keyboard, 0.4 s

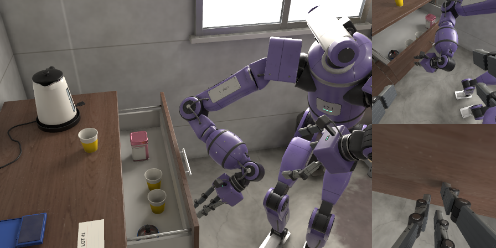R 46 1040 889, -74 65 -16, -21 0 98, 14. L 297 654 748, -49 66 57, 58 -25 77, 128. Camera 1102, 0 59 81, 100 1 0

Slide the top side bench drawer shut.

R> a61 f1 s10 k1 q2 j2
